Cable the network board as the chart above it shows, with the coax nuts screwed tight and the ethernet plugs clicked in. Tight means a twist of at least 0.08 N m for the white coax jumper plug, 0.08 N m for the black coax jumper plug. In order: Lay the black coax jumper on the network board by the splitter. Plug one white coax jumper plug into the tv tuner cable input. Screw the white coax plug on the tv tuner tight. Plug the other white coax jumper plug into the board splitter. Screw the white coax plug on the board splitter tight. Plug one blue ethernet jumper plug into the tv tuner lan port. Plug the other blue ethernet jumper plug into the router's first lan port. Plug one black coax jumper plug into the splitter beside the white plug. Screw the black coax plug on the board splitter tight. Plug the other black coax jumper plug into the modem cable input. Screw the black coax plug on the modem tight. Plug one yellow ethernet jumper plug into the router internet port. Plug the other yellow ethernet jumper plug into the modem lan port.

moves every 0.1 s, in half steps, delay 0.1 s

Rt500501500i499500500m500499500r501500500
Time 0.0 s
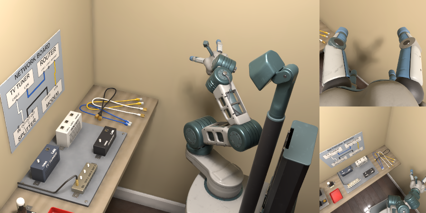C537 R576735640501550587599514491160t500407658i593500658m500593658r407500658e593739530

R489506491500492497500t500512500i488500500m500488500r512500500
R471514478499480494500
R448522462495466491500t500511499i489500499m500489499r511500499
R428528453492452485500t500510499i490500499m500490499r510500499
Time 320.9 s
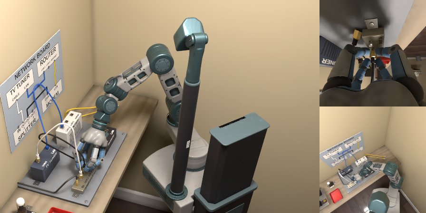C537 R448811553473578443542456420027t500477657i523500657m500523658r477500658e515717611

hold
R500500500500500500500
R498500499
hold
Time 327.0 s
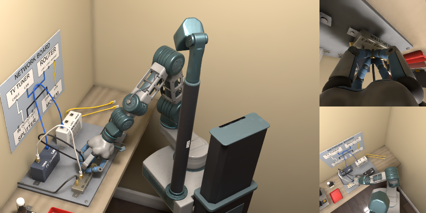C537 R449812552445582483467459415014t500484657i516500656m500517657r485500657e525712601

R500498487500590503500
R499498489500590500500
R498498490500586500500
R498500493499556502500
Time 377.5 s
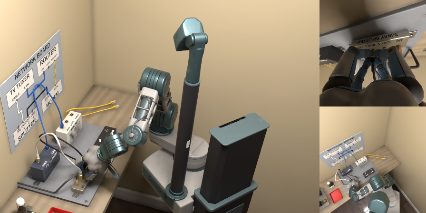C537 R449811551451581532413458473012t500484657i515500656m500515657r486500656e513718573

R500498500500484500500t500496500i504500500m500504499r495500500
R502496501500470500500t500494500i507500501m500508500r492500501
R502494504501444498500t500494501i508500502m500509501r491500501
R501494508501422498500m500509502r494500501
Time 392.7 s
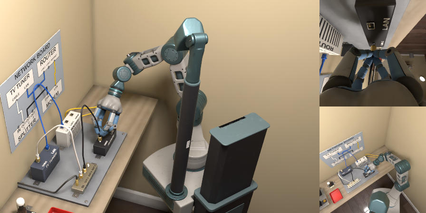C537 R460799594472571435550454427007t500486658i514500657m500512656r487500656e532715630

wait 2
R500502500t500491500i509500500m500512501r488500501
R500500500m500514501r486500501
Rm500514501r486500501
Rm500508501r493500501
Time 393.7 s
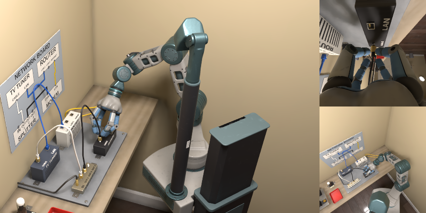C537 R460799594472571435551454427028t500477658i523500657m500525658r475500658e532716630

R497512495513482490500m500499500r501500500
R494514495516472490500m500499500r501500500
R492514494515458492500
R492512494512442495500
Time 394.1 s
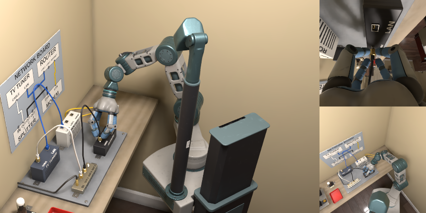C537 R460802593487579440560458432027t500477658i523500657m500523658r476500658e526716629

R491512495507420498500
R490510497501408498500
R493508499501438498500
R497504500501476498500
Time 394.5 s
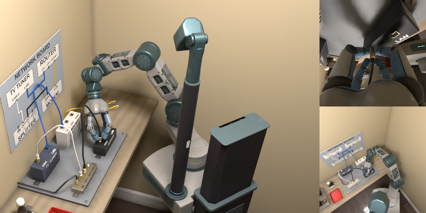C537 R459804592518581444585459468027t500477658i523500657m500523658r477500658e504725629

hold
hold
R498502499
hold
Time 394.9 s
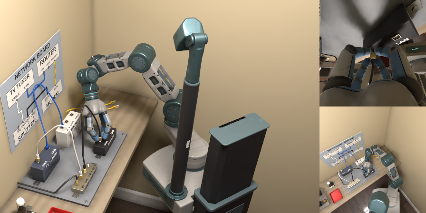C537 R459805592524581447588458477027t500477658i523500657m500523658r477500658e499727629

Rt500506500i495500500m500495500r505500500
R500500500500504500500
R501500498500506500500t500506500i495500500m500495500r506500500
R503498500499508502500t500501500i495500500m500495500r506500500
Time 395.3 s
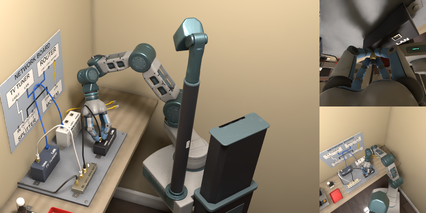C537 R459805592523581447587458475019t500482658i519500657m500520658r481500658e500726629

R503498500499516502500i495500500m500499500r505500500
R503500500500526500500t500506497i495500497m500494497r505500497
R506500499500550500500t500512494i486500492m500485492r514500492
R508500499500580500500t500517491i478500486m500477486r522500486
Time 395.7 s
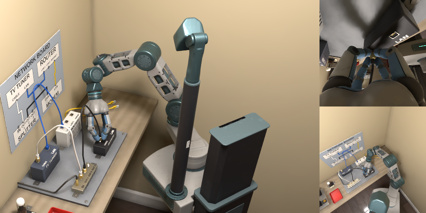C537 R459805592515581444583458462016t500483658i518500658m500518658r484500658e505725629

R511498499500598500500t500516492i476500486m500476486r521500487
R510498498500604500500
R511498496500604500500
R511498493502604501500
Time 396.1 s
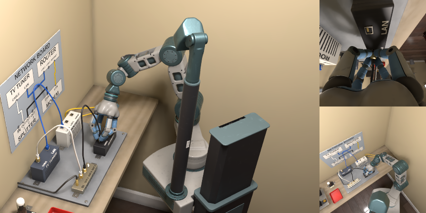C537 R459805592474581448537459417014t500484657i517500657m500517657r485500657e530715626

R509498492500606500500
R509500489500606500500
R506500490500604500500e524500499
R505500488498604499500
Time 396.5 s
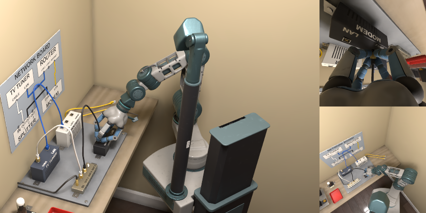C537 R460805592445582482468460414013t500485657i516500657m500517657r485500657e552710620

R502498488499606502500
R497498487499606502500
R499498489499582502500e421508429
R499498492500542503500
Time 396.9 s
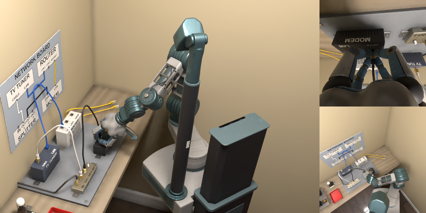C537 R460805591448581525418459460014t500485657i516500657m500517657r485500657e540711612

hold
hold
R500496497500496500500t500511495i483500491m501482490r516500491
R501496498500492500500t500504498i494500497m500494497r506500497
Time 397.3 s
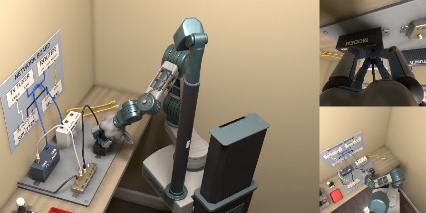C537 R460805591450581530414459469014t500485657i516500657m500517657r485500657e534712607

R501496498500482500500t500499500i501500500m500501500r499500500
R503494500500468500500t500497500i503500500m500503500r497500500
R502494504500438500500t500496500i505500500m500505500r495500500
R502496507498410499500t500495499i506500500r494500499e591496563
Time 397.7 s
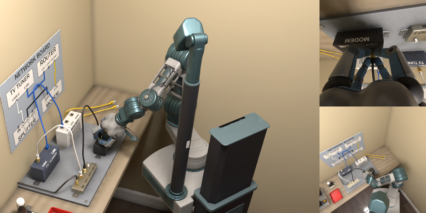C537 R460804591447581523419459458018t500482658i518500657m500518657r483500657e538711611

R504498511498396499500t500495499i503500500r495500500
R501496511500392500500t500497500r497500500
R494498508500390500500
R492498509497392500500t500501501
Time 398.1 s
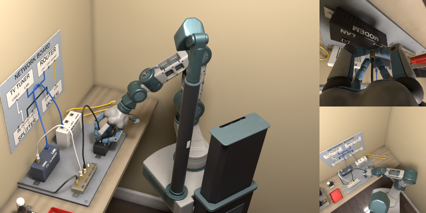C537 R460804591447582478475460412028t500476657i523500657m500523658r477500657e553710620

R494496510497392500500t500501500
R492498509497390500500
R491502505497390497500e361548548
R489506504497390497500
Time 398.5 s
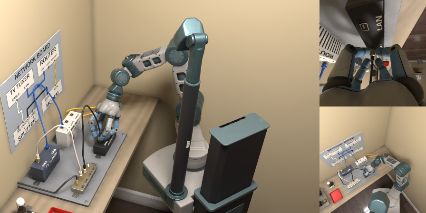C537 R459803592479581446546459421027t500477657i523500657m500523658r477500657e535713624

R490510502498390499500
R492512501501398498500
R494512501501436498500
R499508502501476498500
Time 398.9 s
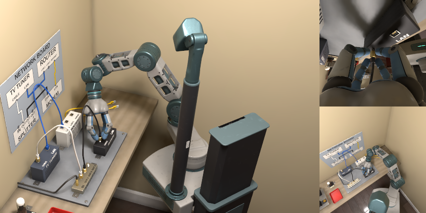C537 R458804592521581446587459472027t500477657i523500657m500523658r477500657e505726630

hold
hold
hold
hold
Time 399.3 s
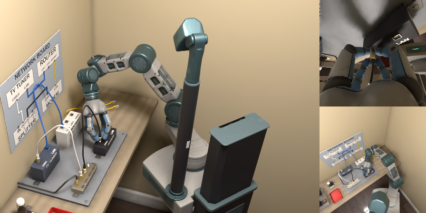C537 R459805592524581447588459476027t500477657i523500657m500523658r477500657e500728629

Rt500504500i491500500m500495500r510500500
R501500498500504500500
R501498498500506500500t500504500i496500500m500495500r504500500
R503498500500510500500t500505500i501500500m500495500r499500500
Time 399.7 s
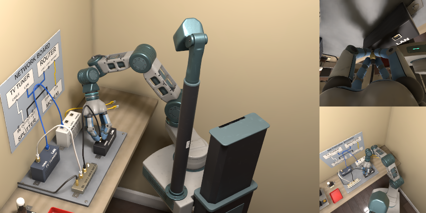C537 R459805592523581447587459474020t500480657i519500658m500519658r482500658e500728629

R503500500500520500500i501500499m500495500
R504500501500536500500i498500499m500499499r502500499
R507500501500566500500t500505497i488500495m500491495r511500495
R508500499500590500500t500510494i481500491m500483490r518500491
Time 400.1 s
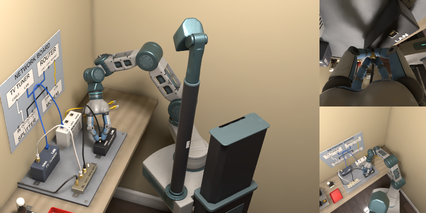C537 R459805592511581443580458457015t500483658i519500658m500518658r482500657e507725630

R511498499500602503500t500514491i475500486m500475485r523500487
R510498498502606501500
R509498495500606500500m500477486
R509498495500606500500t500513493i477500487
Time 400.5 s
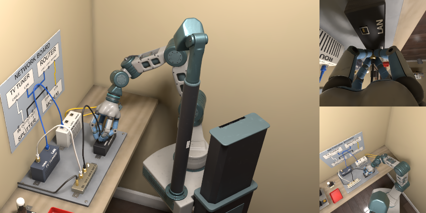C537 R459805592474582448537459417012t500484656i517500657m500516657r485500656e534715625

R509498492500604500500
R508500491500604500500
R506500490500604500500e500498487
R503498490500606500500
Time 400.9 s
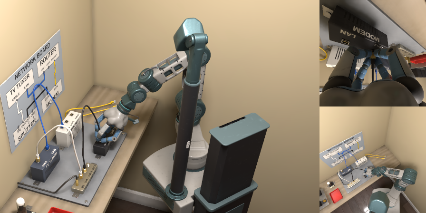C537 R460805592443581487460459418012t500484656i517500657m500516657r485500657e552711620

R502498488500606500500
R499498489499598502500e406508429
R501496490500564503500e432506451
hold
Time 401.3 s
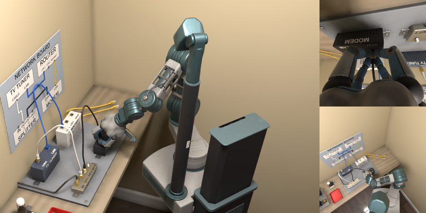C537 R460805591449581528416459465012t500484656i517500657m500516657r485500657e539712609

hold
hold
R503496497500496500500t500510495i483500491m500482490r517500491
R503496497500492500500t500503498i494500497m500494497r506500497
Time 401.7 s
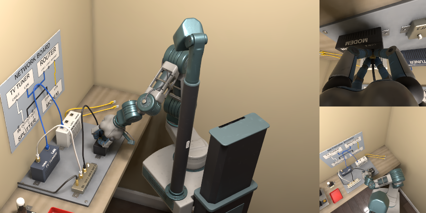C537 R460805591450581530414459469012t500484656i517500657m500516657r485500657e535712606

R501496498500484500500t500499500i501500500m500501500r499500500
R503494500500468500500t500497500i503500500m500503500r497500500
R503492503498438499500t500497500i504500500m500504500r496500500
R504496508500408497500e587494567
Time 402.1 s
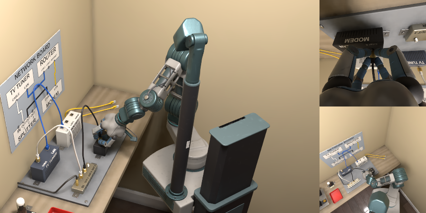C537 R460804591445581520422459453018t500481656i519500657m500518657r482500657e538711611

R502498510500394497500i502500500m500502500e586498540
R501498508498392499500m500502500r498500500
R494496508497392500500t500498501i501500500m500502500r498500500
R491496508496390502500m500502500r498500500
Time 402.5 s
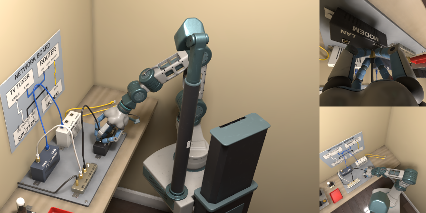C537 R460804591447582478474460412022t500480656i522500657m500521657r479500657e553710620

R492496509496390502500t500498501
R491498508497390500500r499500500
R488500505498390499500t500499500
R489504504498390499500
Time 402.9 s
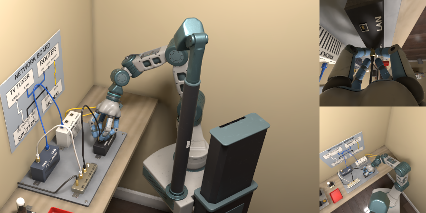C537 R459803592479581446545459421026t500478657i523500657m500522657r478500657e535714625

R492508501498390499500
R492512501498398499500
R494510501500434500500
R499506502501474498500
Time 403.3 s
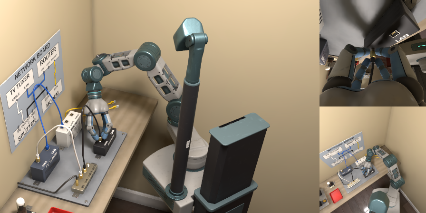C537 R459804592517581444585459467026t500477657i523500657m500523657r478500657e505725630

hold
hold
hold
hold
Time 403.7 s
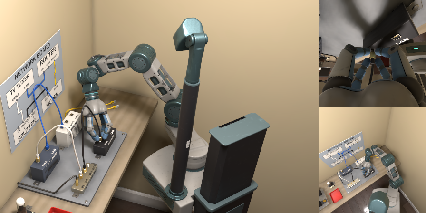C537 R459805592524581447588458476026t500477657i523500657m500523657r478500657e500727629

R500500500500502500500t500505500i495500500m500495500r504500500
R500500500500504500500
R501500498500506500500t500505500m500495500r504500500
R501500498500510500500t500505500i495500500m500495500r504500500
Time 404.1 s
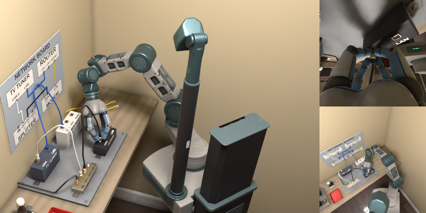C537 R459805592523581446587458474018t500481657i519500657m500519657r480500657e500727629

R503500500500520500500t500499500i500500499m500495500r505500500
R504500501500536500500t500501499i498500499m500498499r501500499
R506500499500566500500t500507497i489500495m500490495r509500495
R508500499500592500500t500512494i482500491m500484490r516500491
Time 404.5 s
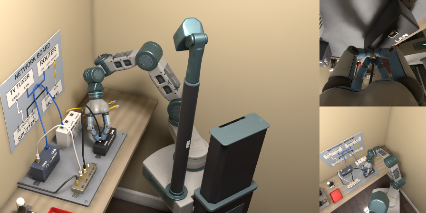C537 R459805592512581443580458457016t500482657i519500658m500517658r482500658e506725630

R511498499500602503500t500512494i480500490m500482490r516500491
R510498498502604501500t500513493i480500489m500480489r518500490
R509498495500604500500t500514493i478500488m500479488r519500489
R508498494500606500500t500515492i477500487m500478487r520500488
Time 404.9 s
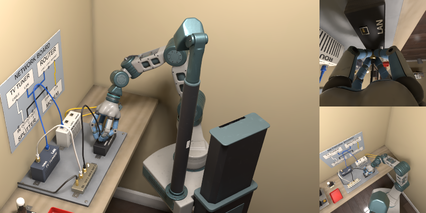C537 R459805592469581451529459413013t500484657i517500657m500516657r484500656e534714625

R508498491501604498500
R508500491501604498500
R505500491500604500500e499500492
R503498490499604502500
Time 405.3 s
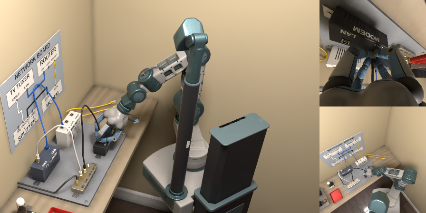C537 R460805592444582487460460418012t500484657i517500657m500516657r484500656e552710620

R502498488499606502500
R499498489499600502500e407508425
R499496492499564502500
R501496496500524500500
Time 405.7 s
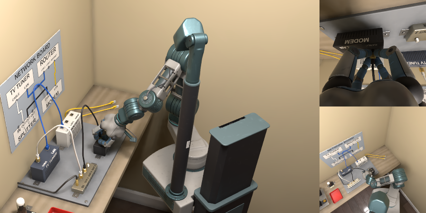C537 R460805591449581528416459465012t500484657i517500657m500515657r484500656e538712609

R503496497
hold
Rt500511494i483500491m500483490r515500492
R503496497500496500500t500504498i494500497m500494497r505500497
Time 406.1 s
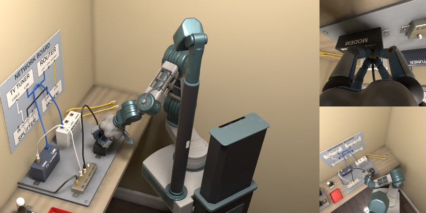C537 R460805591450581530414459469012t500484657i517500657m500516657r484500656e535712607

R503496497500492500500t500499500i501500500m500501500r499500500
R503496500500482500500t500497500i503500500m500503500r497500500
R503494500500468500500t500496500i504500500m500504500r496500500
R502494504500438500500
